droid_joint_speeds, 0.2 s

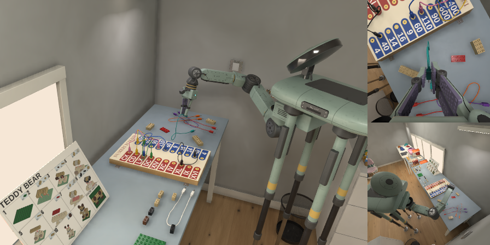R joints 26 108 -83 87 -60 85 -33, 717 255 953, -8 28 -96, 99 12 -5, 11. Torso joints 594. Base. Camera -531 1322 1749, 67 -57 -47, -62 -78 7

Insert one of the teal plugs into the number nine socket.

[0.10, -0.28, 0.29, 0.36, 0.16, -0.46, 0.10, 1.00, 0.000, 0.000, 0.000, 0.00]
